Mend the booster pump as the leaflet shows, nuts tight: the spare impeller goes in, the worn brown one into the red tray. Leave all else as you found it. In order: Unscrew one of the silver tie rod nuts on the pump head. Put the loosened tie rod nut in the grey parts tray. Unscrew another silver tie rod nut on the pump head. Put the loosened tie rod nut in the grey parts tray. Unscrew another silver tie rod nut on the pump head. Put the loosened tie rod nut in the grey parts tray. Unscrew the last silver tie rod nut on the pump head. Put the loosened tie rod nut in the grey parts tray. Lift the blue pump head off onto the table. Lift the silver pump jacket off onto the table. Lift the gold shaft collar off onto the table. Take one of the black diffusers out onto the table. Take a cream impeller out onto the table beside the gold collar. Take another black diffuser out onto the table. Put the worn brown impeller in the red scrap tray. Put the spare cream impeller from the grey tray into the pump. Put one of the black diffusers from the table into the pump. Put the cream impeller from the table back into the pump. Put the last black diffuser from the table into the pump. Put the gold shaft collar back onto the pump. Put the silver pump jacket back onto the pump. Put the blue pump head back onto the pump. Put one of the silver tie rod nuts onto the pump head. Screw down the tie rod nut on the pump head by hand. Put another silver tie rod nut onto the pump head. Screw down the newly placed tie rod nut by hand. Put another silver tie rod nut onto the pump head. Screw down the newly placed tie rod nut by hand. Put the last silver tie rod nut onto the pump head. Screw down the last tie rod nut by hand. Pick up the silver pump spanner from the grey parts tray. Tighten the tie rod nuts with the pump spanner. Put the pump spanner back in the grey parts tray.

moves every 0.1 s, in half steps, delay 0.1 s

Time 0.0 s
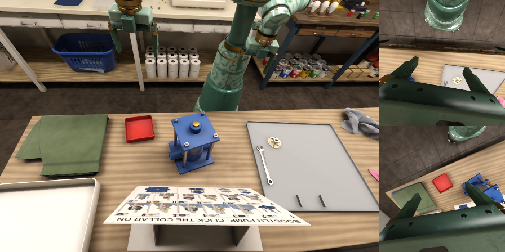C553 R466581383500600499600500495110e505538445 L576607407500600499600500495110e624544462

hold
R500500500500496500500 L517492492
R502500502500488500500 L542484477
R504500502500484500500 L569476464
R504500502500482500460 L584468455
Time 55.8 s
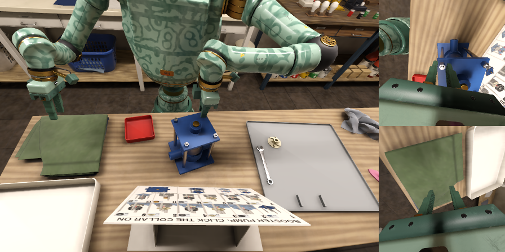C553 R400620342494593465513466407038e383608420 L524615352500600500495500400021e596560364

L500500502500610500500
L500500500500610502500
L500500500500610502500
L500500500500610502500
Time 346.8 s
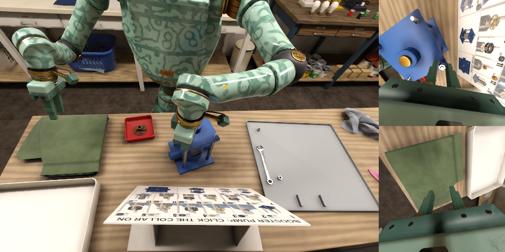C553 R399620342494593465513466407038e384608420 L511615319500600500489500401021e575562353

L500500502500390500500
L500498502500390500500
L500498502502390500500
L500498500502390500500
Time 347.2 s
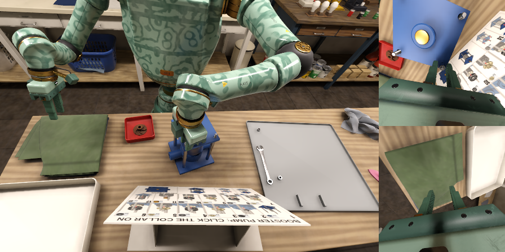C553 R399620342494593465513466407038e384608420 L511615319500600499564500424021e575556353

L500500500500390498500
L500498500500390498500
L500498502500390500500
L500498502498390500500e498482498
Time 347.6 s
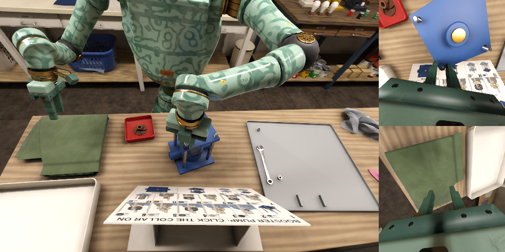C553 R399620342494593465513466407038e384608420 L511615319500600500600500493021e574550352

L500498502498390500500
L500498500500398500500
L500498500500434500500
hold
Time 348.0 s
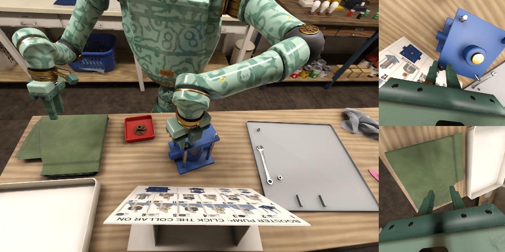C553 R399620342494593465513466407038e384608420 L511615319500600500578500563021e574547352

hold
L502500502500500500479
hold
hold
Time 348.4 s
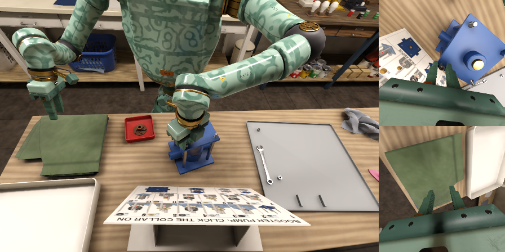C553 R399620342494593465513466407038e383608420 L511615319500600500574500567013e574546352

hold
L500500502500508500500
L500500502500546500500
L500500502500586502500
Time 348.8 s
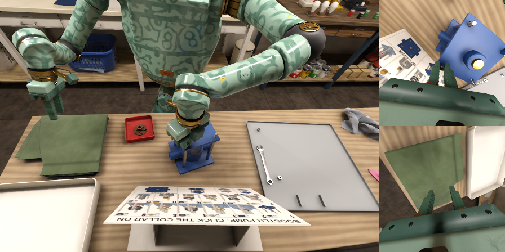C553 R399620342494593465513466407038e384608420 L511615319500600500583500556012e574547352

L500500500502606502500
L500500500502610500500
L498500500500610500500
L498500500500610500500
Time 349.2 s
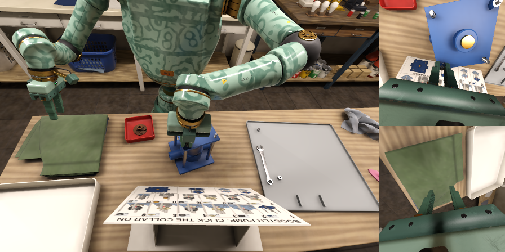C553 R400620342494593465513466407038e384608420 L511615319500600500598500481012e575553352

L498500500500608502500
L498500500500610502500
L496500500500610502500
L496502500500612502500
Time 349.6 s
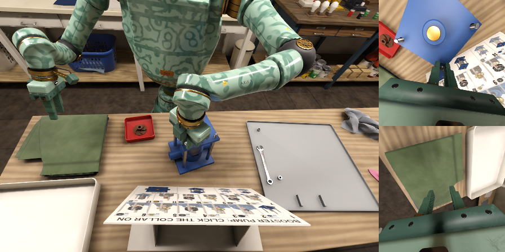C553 R400620342494593465513466407038e384608420 L511615319500600500555500416012e575557353

L496502500500610502500
L496502500500610502500
L494502503500610502500
L494502503502610502500e494532505
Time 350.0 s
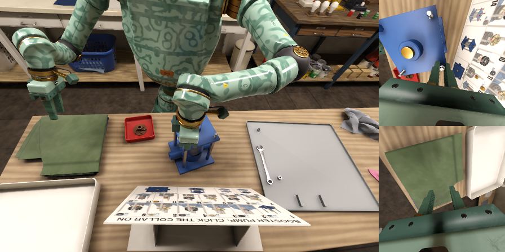C553 R400620342494593465513466407038e384608420 L511615319500600499478500403012e575562353

L494502503502610502500
L494502503500610502500
L494502503500612502500
L496502504502612502500
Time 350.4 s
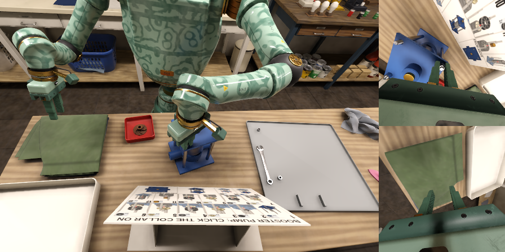C553 R400620342494593465513466407038e384608420 L511615318501600499414500449012e574568354

L496502504502610502500
L496502504502610502500
L496502504502610502500e489532507
L496502504502610502500
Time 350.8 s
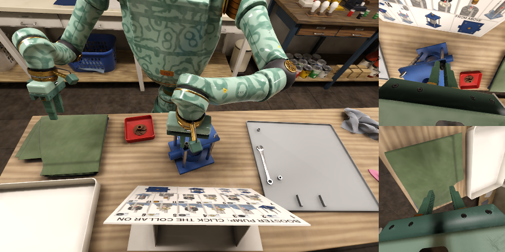C553 R399620342494593465513466407038e383608420 L511615318500600500404500526012e572573355

L496502504502610502500
L496502504500612502500
L498502504502610502500
L498502502502602502500e485530508
